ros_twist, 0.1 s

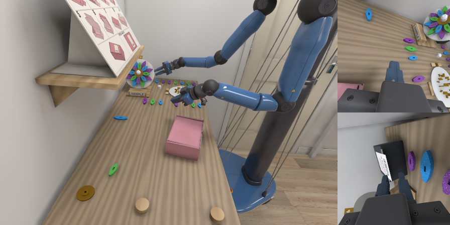R 677 -456 84, 90 11 -42, -42 -5 -91, 23. L 527 86 129, 71 -41 -58, -25 -91 33, 0. Base. Camera 551 933 576, 0 -85 -53, -100 -4 7

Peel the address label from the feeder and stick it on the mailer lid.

right_twist: {linear: {x: 0.008, y: -0.007, z: -0.001}, angular: {x: 0.00, y: 0.00, z: 0.04}}
right_gripper: {position: 0.023}
left_twist: {linear: {x: 0.000, y: 0.000, z: 0.000}, angular: {x: 0.00, y: 0.00, z: 0.00}}
left_gripper: {position: 0.000}
cmd_vel: {linear: {x: 0.000, y: 0.000}, angular: {z: 0.00}}
